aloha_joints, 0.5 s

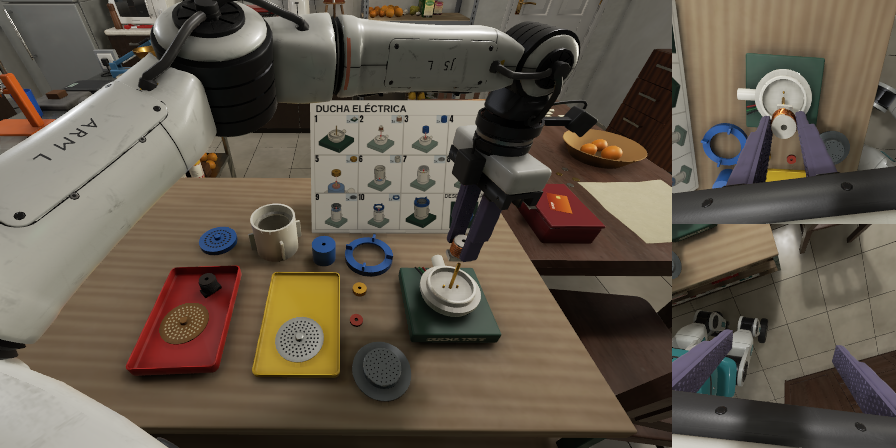R joints 7 137 24 105 -35 101 -152, 301 -322 403, 0 0 -100, 0 -100 0, 128. L joints 106 5 -104 61 -70 88 2, 541 18 170, -1 0 -100, -78 -62 1, 31. Torso joints 372. Base. Head 27 41. Camera 145 37 509, 67 34 -65, 45 -89 0
[1.850, 0.085, -1.816, 1.061, -1.214, 1.528, 0.036, 0.24, 0.131, 2.389, 0.413, 1.830, -0.619, 1.765, -2.655, 1.00, 0.372, 0.000, 0.000, 0.000, 0.470, 0.714]

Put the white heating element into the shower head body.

[1.835, 0.067, -1.820, 1.043, -1.225, 1.509, 0.036, 0.00, 0.131, 2.388, 0.413, 1.830, -0.619, 1.765, -2.655, 1.00, 0.372, 0.000, 0.000, 0.000, 0.470, 0.714]
